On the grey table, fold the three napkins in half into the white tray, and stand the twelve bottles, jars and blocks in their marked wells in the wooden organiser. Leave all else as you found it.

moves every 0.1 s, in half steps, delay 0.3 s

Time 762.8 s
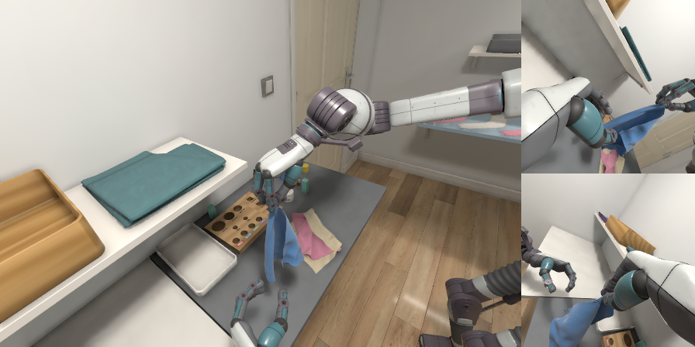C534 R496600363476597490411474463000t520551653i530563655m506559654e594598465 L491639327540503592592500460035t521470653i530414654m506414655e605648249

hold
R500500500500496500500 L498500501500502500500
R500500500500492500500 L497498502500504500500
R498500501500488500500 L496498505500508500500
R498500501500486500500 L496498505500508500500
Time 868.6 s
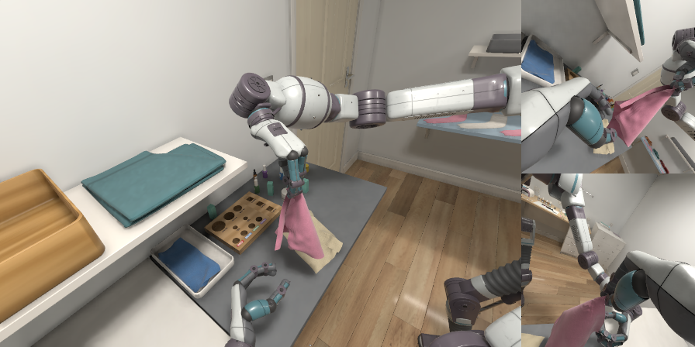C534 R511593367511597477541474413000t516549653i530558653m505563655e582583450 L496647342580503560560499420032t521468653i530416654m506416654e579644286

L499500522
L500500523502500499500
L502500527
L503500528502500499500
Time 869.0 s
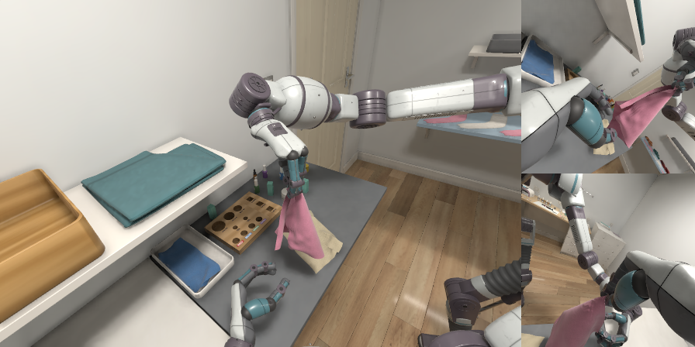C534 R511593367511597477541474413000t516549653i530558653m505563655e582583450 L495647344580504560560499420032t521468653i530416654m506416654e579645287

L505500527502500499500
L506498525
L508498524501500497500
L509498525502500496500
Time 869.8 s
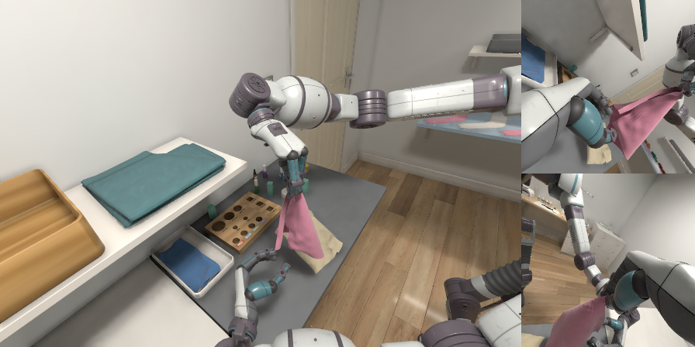C534 R511593367511597477541474413000t516549653i530558653m505563655e582583450 L497647355580500560560500420032t521468653i530416654m506416654e581648293

L514496519
L518494517
L520496518
L520496518
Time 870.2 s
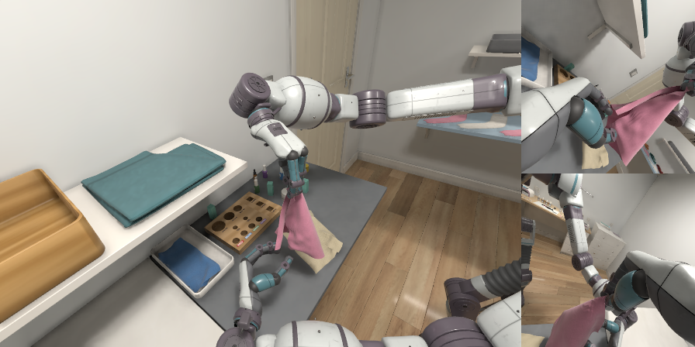C534 R511593367511597477541474413000t516549653i530558653m505563655e582583450 L500646360580499560560500420032t521468653i530416654m506416654e584650295

L520494518
L519494516
L518498515
L517496513
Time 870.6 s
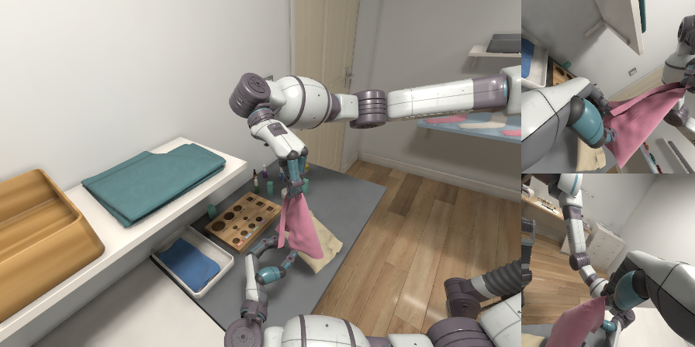C534 R511593367511597477541474413000t516549653i530558653m505563655e582583450 L504645363580499560560500420032t521468653i530416654m506416654e588654296

L514498510
L509500506
L505500504
hold
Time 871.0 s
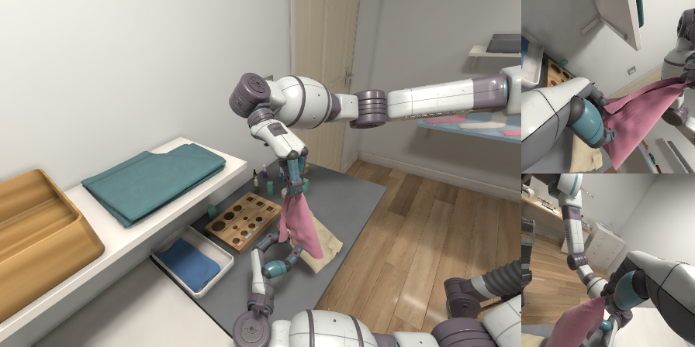C534 R511593367511597477541474413000t516549653i530558653m505563655e581583450 L508644366580499560560500420032t521468653i530416654m506416654e591656297

hold
hold
hold
hold
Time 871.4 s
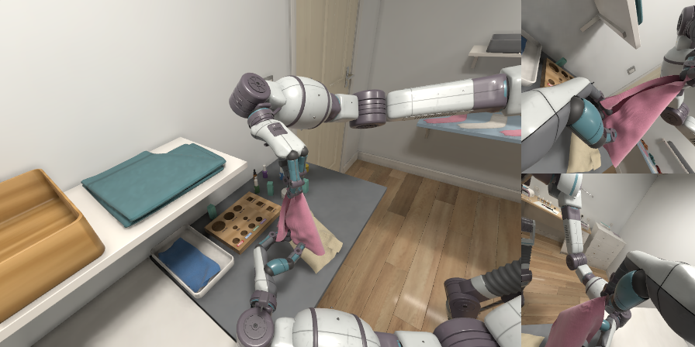C534 R511593367511597477541474413000t516549653i530558653m505563655e582583450 L509644367580499560560500420032t521468653i530416654m506416654e591657297

hold
hold
hold
hold
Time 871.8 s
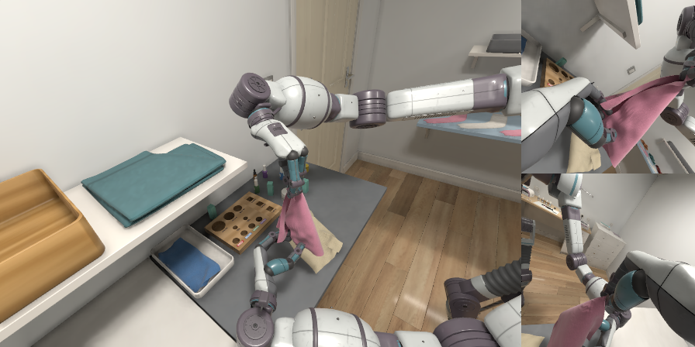C534 R511593367511597477541474413000t516549653i530558653m505563655e582583450 L509644367580499560560500420032t521468653i530416654m506416654e591657297

hold
hold
hold
L500500500500504500500
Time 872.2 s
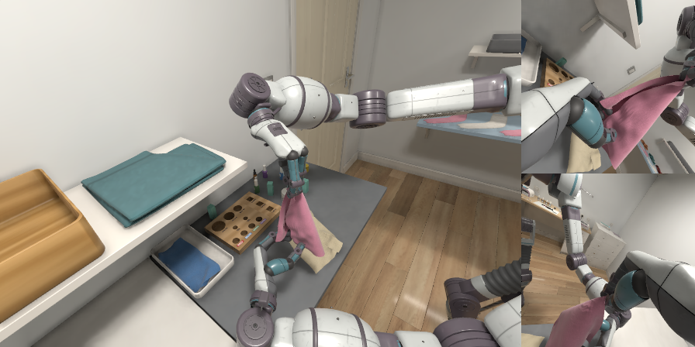C534 R511593367511597477541474413000t516549653i530558653m505563655e582583450 L509644367580499560560500420032t521468653i530416654m506416654e591657297

L501500502500510500500t500499500
L500498504500518500500i500501500m500501500
L500500507501522497500e459466502
L499498506501518497500
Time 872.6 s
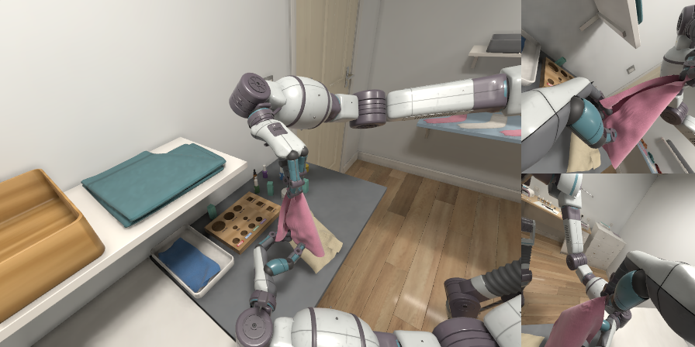C534 R511593367511597477541474413000t516549653i530558653m505563655e582583450 L509644367582499557557500418032t521468653i530416654m506416654e590655298

L499500503500512500500e475476490
hold
hold
hold
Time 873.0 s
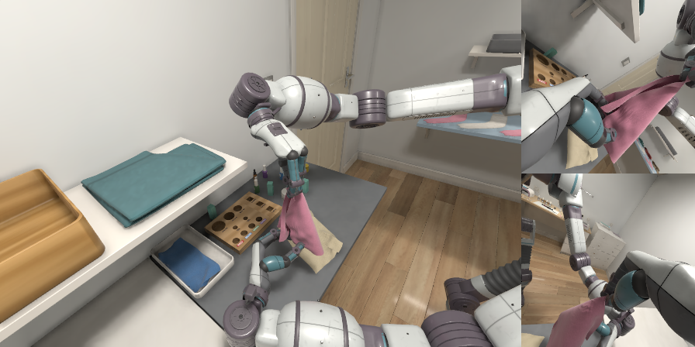C534 R511593367511597477541474413000t516549653i530558653m505563655e582583450 L509644368589498546546500411030t521467653i530417654m506417654e583650298

hold
hold
L501502497t500499500i500502500m500502500
Lt501497500m500501500
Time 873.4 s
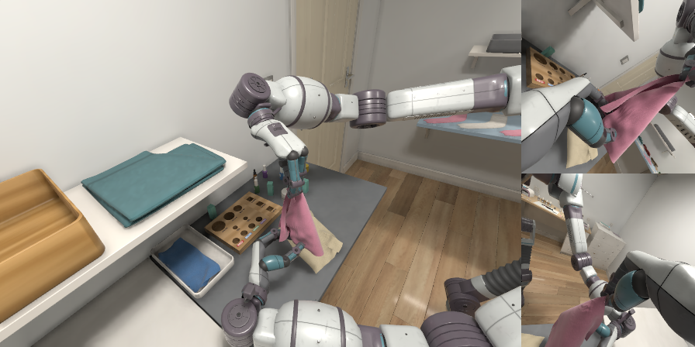C534 R511593367511597477541474413000t516549653i530558653m505563655e582583450 L509644368589498545545500411030t521467653i530417654m506417654e582649297

L502500496t501491498i500506499m500503499
L502498496t501485497i500509498m500505499
L502500496t501486496i500509497
L502500496i500506498m500504499
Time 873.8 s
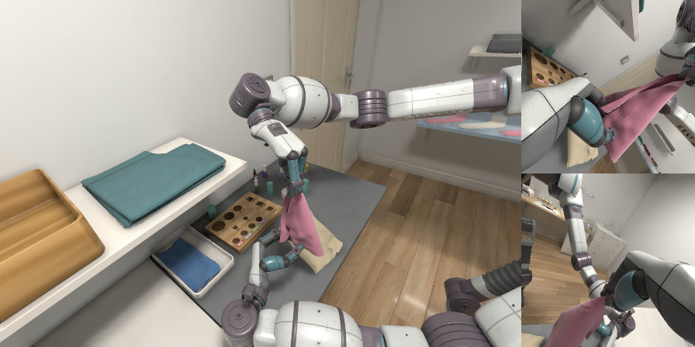C534 R511593367511597477541474413000t516549653i530558653m505563655e582583450 L510644367589498546546500411024t522463653i530420654m506418654e583649297

L502500496t501495499i500504499m500503499
L502500496
L502500496t500498500i500502500m500502500
Lt500497500i500503500m500503500
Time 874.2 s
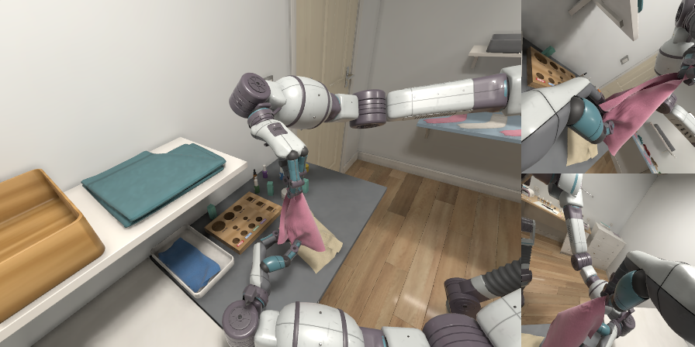C534 R511593367511597477541474413000t516549653i530558653m505563655e582583450 L510644367589498546546500411003t523450649i530429652m506424653e583650296

L501500497
L502500496t500496499i500504499m500503500
Lt500495499i499505499m500503500
hold
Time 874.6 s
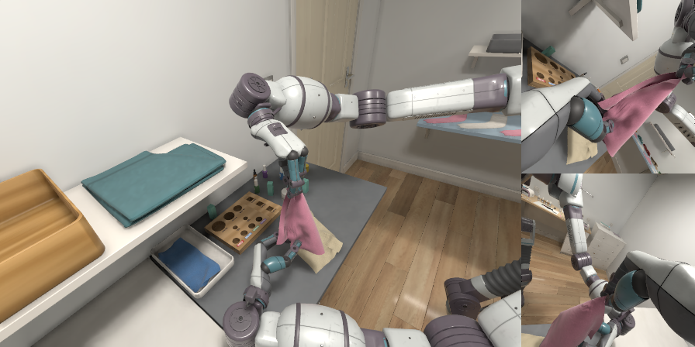C534 R511593367511597477541474413000t516549653i530558653m505563655e582583450 L510644366589498546546500411000t523449650i530430652m506427653e584650296

Lt500494499i500506499m500502500
Lt500493498m500502500
Li500507498m500503500
Lt501492497i499508497m500503499
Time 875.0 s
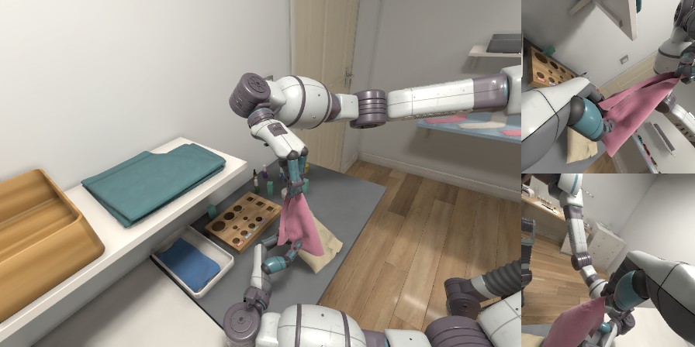C534 R511593367511597477541474413000t516549653i530558653m505563655e582583450 L511644366589498546546500411000t522448650i529430653m506429653e584650295

hold
hold
hold
hold
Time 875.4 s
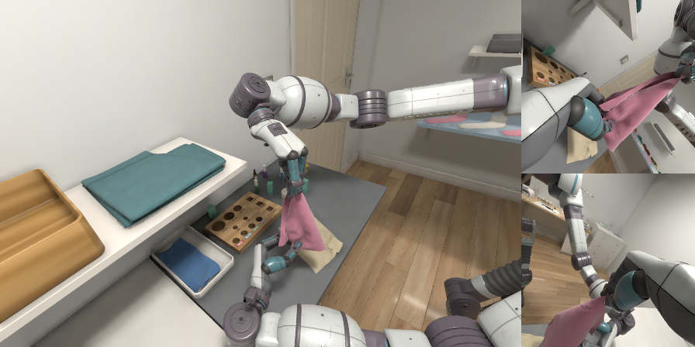C534 R511593367511597477541474413000t516549653i530558653m505563655e582583450 L511644366589498546546500411000t522448650i529431653m506431653e584650295

hold
hold
hold
hold
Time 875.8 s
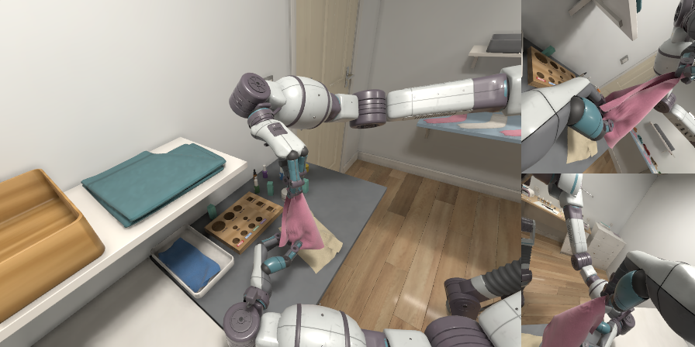C534 R511593367511597477541474413000t516549653i530558653m505563655e582583450 L511644366589498546546500411000t522448650i529431653m506432653e584650295

hold
hold
hold
hold
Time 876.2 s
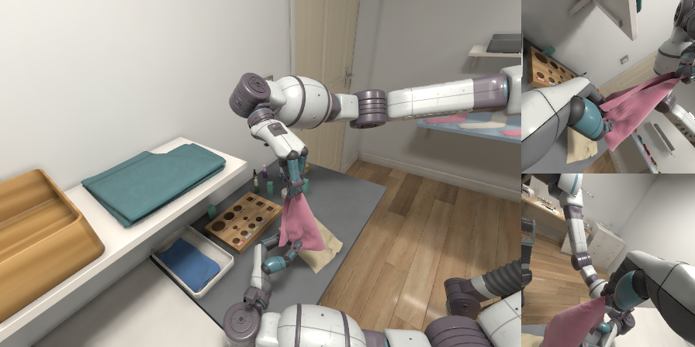C534 R511593367511597477541474413000t516549653i530558653m505563655e582583450 L511644366589498546546500411000t522448650i529431653m506432653e584650295

hold
hold
R499496503500506500500 L501496497498498501500
R499494506499512498500 L503492493498492504500
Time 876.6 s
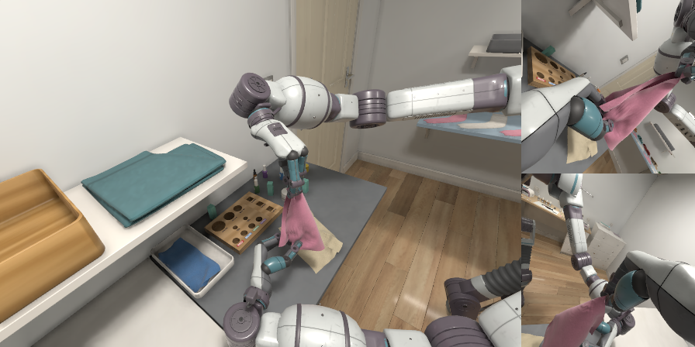C534 R511593367511597477541474413000t516549653i530558653m505563655e582583450 L511644366589498546546500411000t522448650i529431653m506432653e584650295

R498492508497518499500 L505488490497486507500
R495490508497524499500 L507484489495484508500
R494488509498528501500 L508480486494482509500
R493492511498530501500 L508482486495480510500
R492494510496530500500e524510542 L507484484495480510500
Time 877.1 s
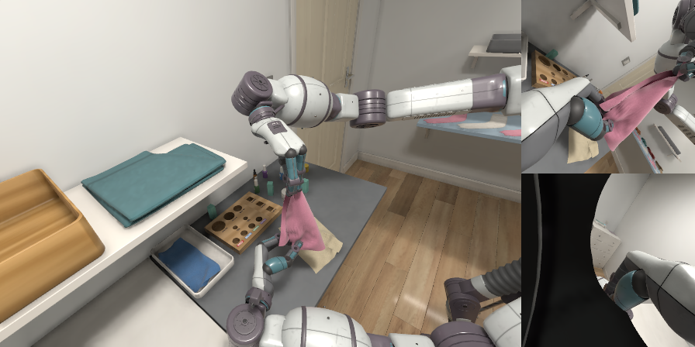C534 R510592368509596475532473409000t516549653i530558653m505563655e584585454 L511642364586502552552500414000t522448650i529431653m506432653e588653291

R490494511496530500500 L506482487496480509500
R489494509496530500500 L504482488496480509500
R491498508497530499500 L506488487495480508500
R489498509497530499500 L505486485494480509500
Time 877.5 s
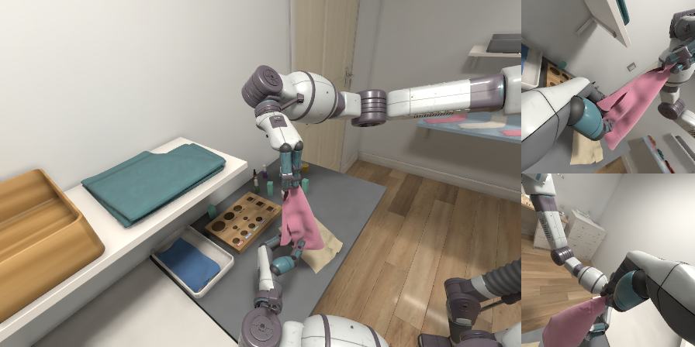C534 R508590369503596472512472405000t516549653i530558653m505563655e588586463 L512639362577511563563500422000t522448650i529431653m506432653e596657285

R489498509496530500500 L503486486495478510500
R487502510494526501500 L503486486492480514500
R486504508492524503500 L504488488489482516500
R483506511491522505500 L502486487487480517500
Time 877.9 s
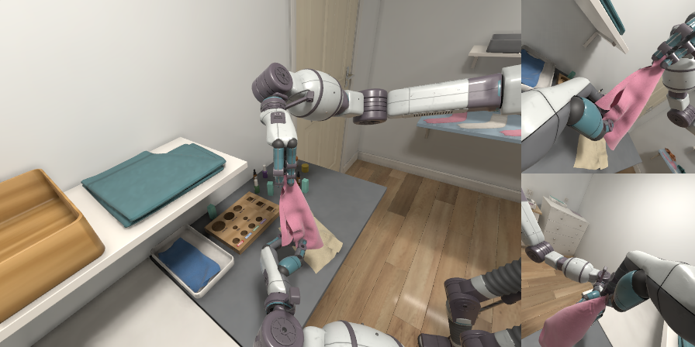C534 R505589371498595470491470405000t517549653i530559654m505563655e593589469 L512636359566519573574502433000t522448651i529431653m506432653e603661280

R482508509490522506500 L502488487487480517500
R481510507489522505500e521520522 L503486489487480517500
R479512508489522505500 L503486489487482517500
R479514508490520506500 L503488489485482518500
